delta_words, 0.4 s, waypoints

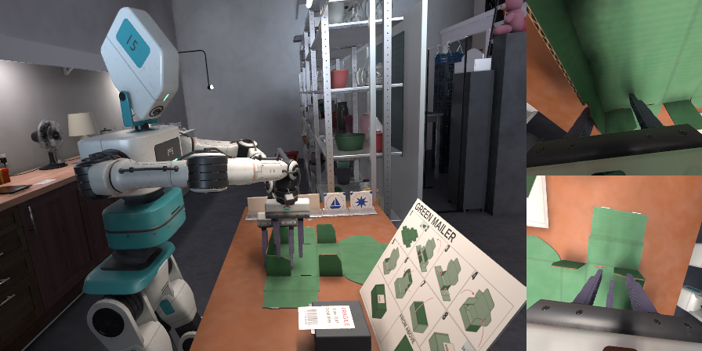R 42 471 947, -2 100 0, -99 -2 13, 55. L 7 534 1003, -5 88 -47, 99 -1 -12, 70. Base. Camera 552, -2 23 97, 100 8 0

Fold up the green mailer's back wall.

R right 33 up 13 near 6 tipnear 1 tipright 5 open 35 L right 1 down 16 tipaway 0 B500500500
